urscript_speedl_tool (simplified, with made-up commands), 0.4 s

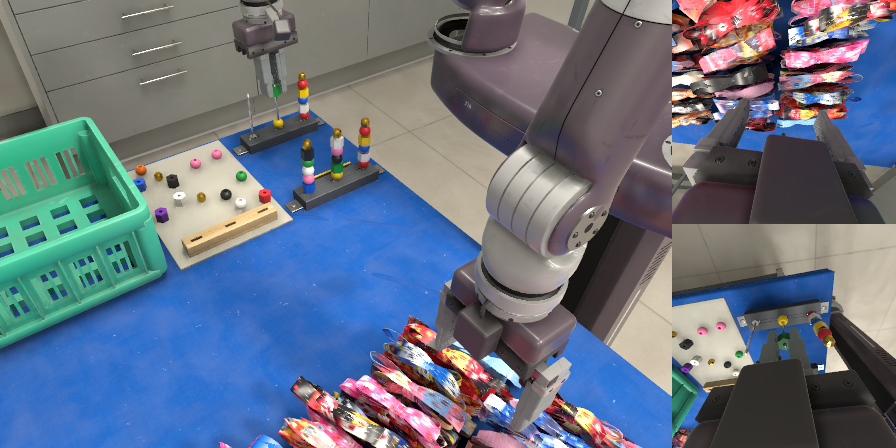R -112 461 857, 6 100 -1, 80 -4 60, 17. L 146 459 280, 0 100 0, -56 0 83, 94. Base. Camera 566, 0 68 73, 100 0 0

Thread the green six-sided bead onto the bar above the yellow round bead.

right: speedl(in_tool([0.000, -0.001, 0.084, 0.07, 0.08, 0.00]), a=5)
right: rq_move(254)
left: speedl(in_tool([-0.001, -0.001, 0.000, 0.00, 0.00, 0.00]), a=5)
left: rq_move(0)
set_base([0.000, 0.000, 0.000])
